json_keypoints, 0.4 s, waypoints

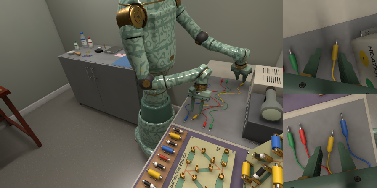R 377 -209 47, 1 -33 -94, -100 0 -1, 32. L 545 233 43, 16 31 -94, 89 -46 -1, 35. Base. Camera 537 -893 641, -50 66 -56, 84 53 -11
{"right": {"points": [375.9, -169.3, 160.2, 402.6, -209.2, 47.2, 350.9, -209.1, 46.8]}, "left": {"points": [526.5, 195.8, 155.1, 569.8, 220.7, 42.6, 520.9, 246.0, 42.9]}, "base": [0.0, 0.0, 0.000]}

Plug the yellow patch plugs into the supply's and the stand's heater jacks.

{"right": {"points": [377.7, -174.0, 126.4, 400.7, -215.1, 13.4, 352.1, -212.8, 13.1]}, "left": {"points": [531.2, 194.0, 125.9, 576.1, 217.7, 13.8, 528.4, 245.2, 14.0]}, "base": [-0.1, -0.1, 0.000]}
